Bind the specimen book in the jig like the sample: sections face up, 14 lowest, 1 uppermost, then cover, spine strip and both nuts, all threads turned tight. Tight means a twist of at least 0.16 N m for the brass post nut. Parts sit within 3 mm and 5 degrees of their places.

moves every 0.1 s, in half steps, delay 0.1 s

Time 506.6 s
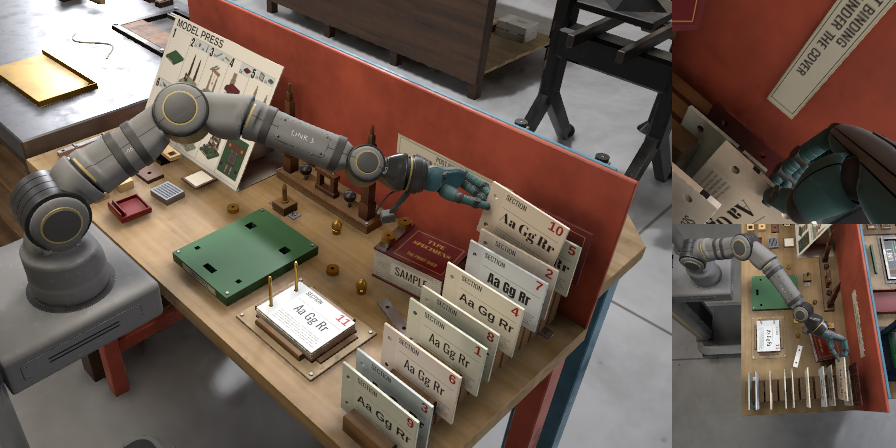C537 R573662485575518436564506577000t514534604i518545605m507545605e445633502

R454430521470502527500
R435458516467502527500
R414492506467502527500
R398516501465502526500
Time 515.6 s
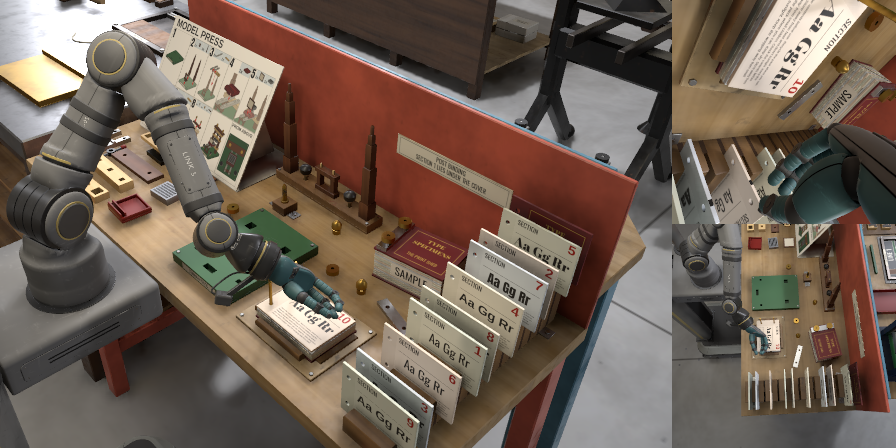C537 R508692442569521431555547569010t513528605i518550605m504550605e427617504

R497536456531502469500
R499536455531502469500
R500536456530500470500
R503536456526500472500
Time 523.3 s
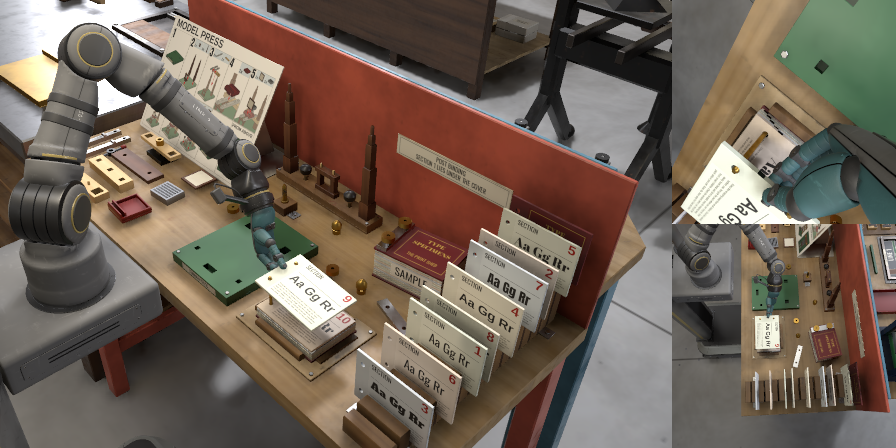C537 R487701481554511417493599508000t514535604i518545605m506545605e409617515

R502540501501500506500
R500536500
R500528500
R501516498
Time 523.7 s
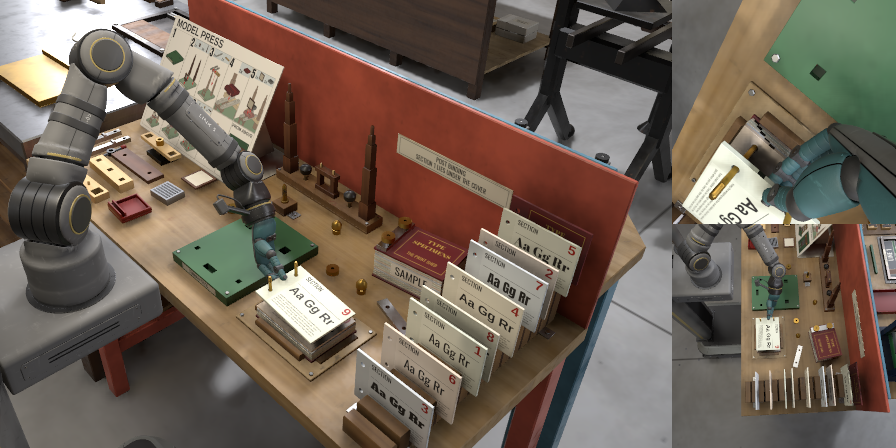C537 R487708481554512417490599508000t514535604i518545605m506545605e412620518

R501506498502500501500m498486491
hold
hold
Rm500488493
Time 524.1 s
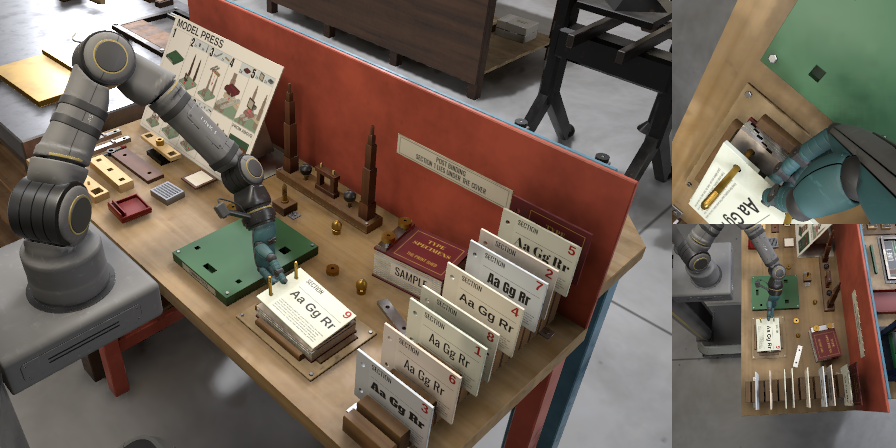C537 R487710481554513417490599509000t514534604i518545605m504545604e413621519

Rt503526487i498483492m501491496
Rt501509497i499494498m500497499
Rt500499500i500501500m498500500
Rt500499500i500501500m498501500
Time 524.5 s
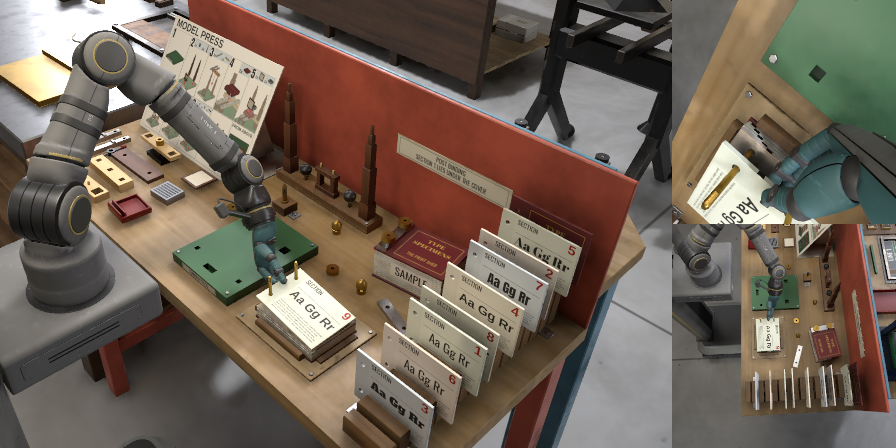C537 R487710481554513417490599509000t514533605i518546605m505545605e413621519

Rt500499499i500502499m499502499
Rt500499499i500502499m500502499
Rt500498500i500504500m500504500
Rt500497500i500503501
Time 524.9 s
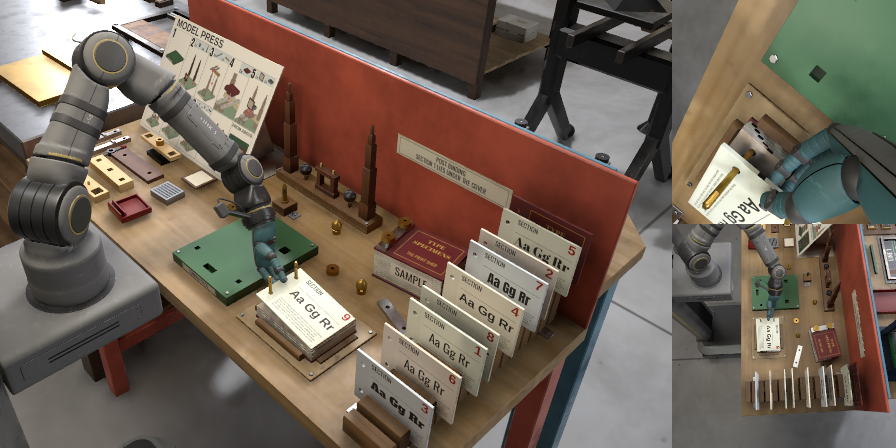C537 R487709481554513417490599509004t514531604i518548605m504546604e413621519

Rt500498500i500501501m500505501
R497502503t500499500m500505501
R494500508m499506501
R487494515501500498500
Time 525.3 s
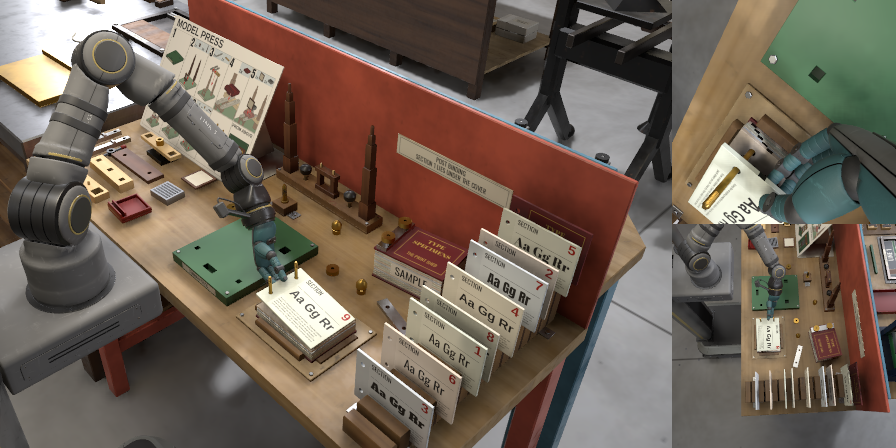C537 R487709482554513417490599509007t514529605i518550606m504548603e413621519

R485482518504500495500m499505502
R486452517512500486500m500500501e454464477
R494424510519500477500m501496500e442446454
R504408501526500472500e440438434
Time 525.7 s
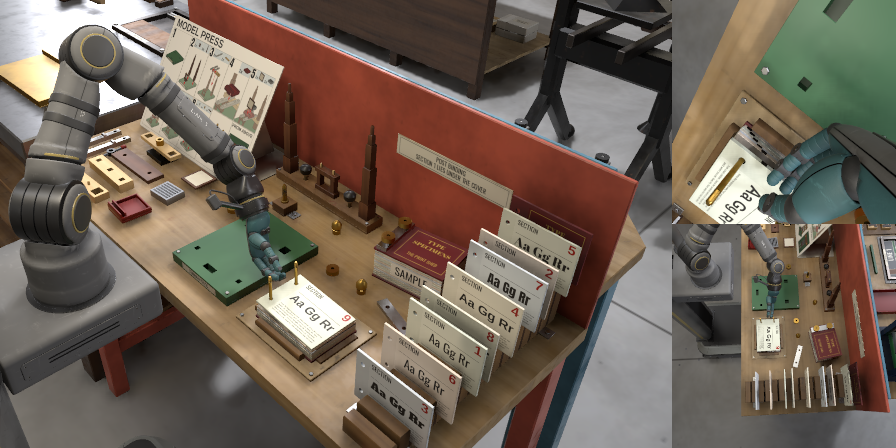C537 R484704485555514417495599513010t514528605i518550606m503552605e409618517

R522410490530500470500t499500500m500498500
R549432476531500469500
R575456463533500467500m500501501
R595474454533498467500m500501500
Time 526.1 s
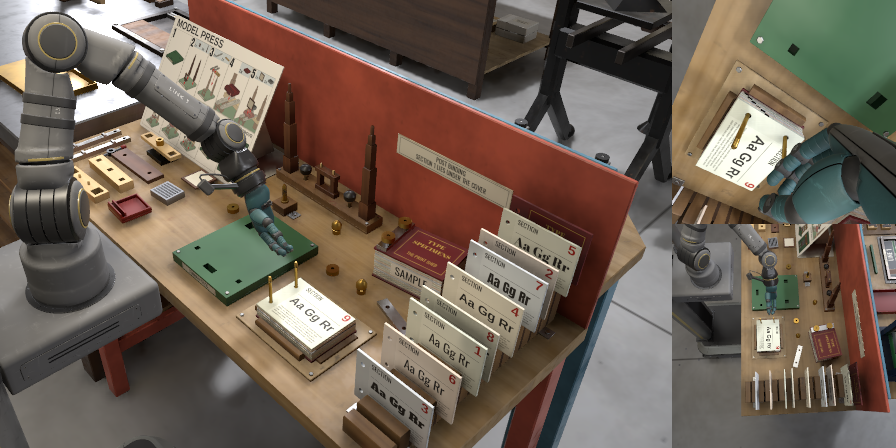C537 R489690483558519421513594532008t513528605i518550606m503549605e400608505

R605480452534498469500i500501500
R608482449534498469500
R606484451534498469500
R602486452533496467500
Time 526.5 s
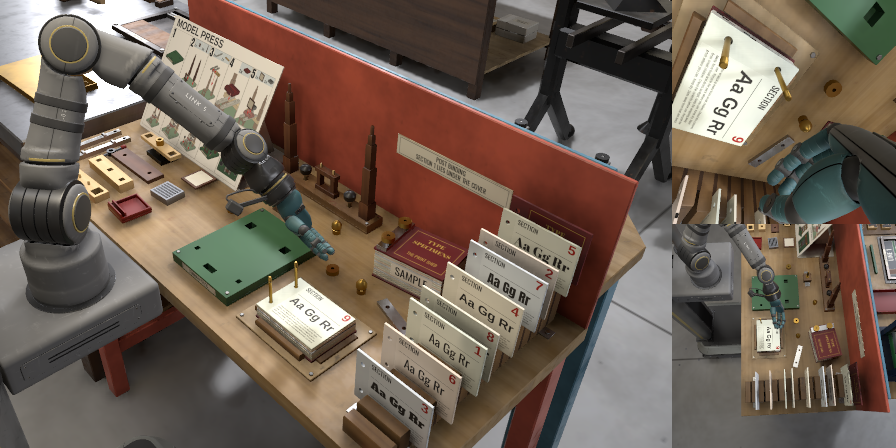C537 R508686474562524425530581551009t513528605i518551606m503550605e407608503

R594490456533498467500
R576498462531498466500
R557508469531500466500
R545514475529502465500
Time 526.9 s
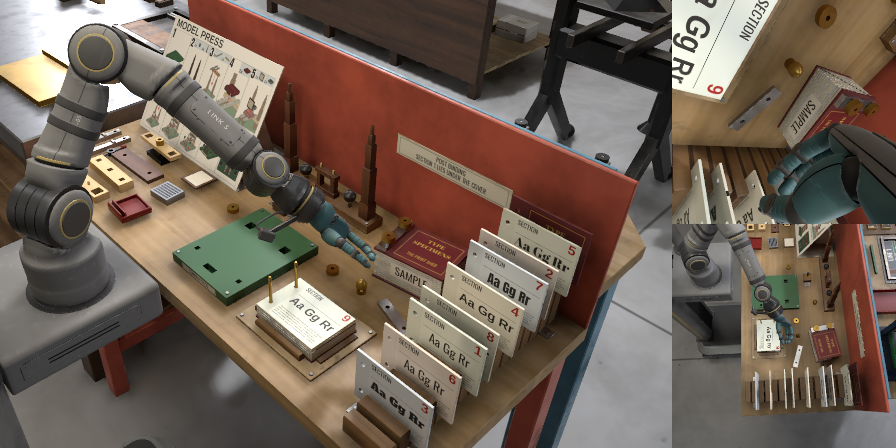C537 R524685467568525431545561565009t513528605i518551606m503550605e419611502

R538518477529504465500
R535518477529504465500e550544518
R535518477529502465500e552542507
R535516477529502465500e552544500
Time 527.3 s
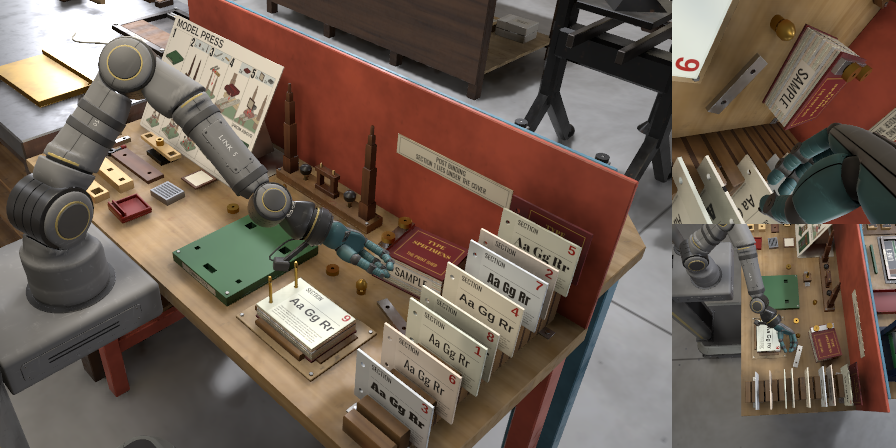C537 R531688463571522434557537574009t513528605i518551606m503550605e427620508

R535518477528504466500
R535518477528504469500
R536520475526504472500
R536524470518502479500
